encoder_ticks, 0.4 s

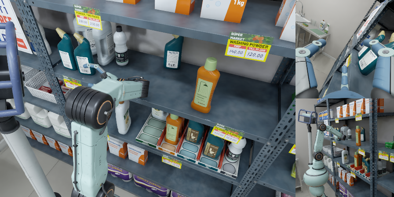R joints 0 4 117 -97 -99 144, 338 243 477, -20 98 -1, 98 20 0, 105, tips 0 -60 147, 52 30 147, -52 30 147. Torso joints 313. Base. Camera -225 -317 1071, 66 30 -69, 41 -91 0
2052,2091,3375,943,916,3690,105,0,-60,147,52,30,147,-52,30,147,313,0,0,2048

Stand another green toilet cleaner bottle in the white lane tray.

2016,2224,3185,970,943,3750,101,0,-58,147,51,29,147,-51,29,147,313,0,0,2048
